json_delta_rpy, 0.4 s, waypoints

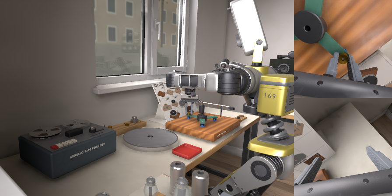R 548 -404 952, 54 -14 -83, -24 -97 0, 110. L 460 -38 815, 0 0 -100, 75 66 0, 22. Base. Camera -435 1052 1172, 76 -62 -19, -63 -77 1

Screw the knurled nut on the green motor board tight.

{"right": {"position": {"x": 0.3, "y": 0.0, "z": -0.2}}, "left": {"position": {"x": 0.2, "y": 0.4, "z": -0.2}, "rotation": {"roll": 0.0, "pitch": 0.0, "yaw": 2.1}, "grip": 0.29}, "base": {"forward": -0.1, "left": 0.0, "turn_left": 0.0}}
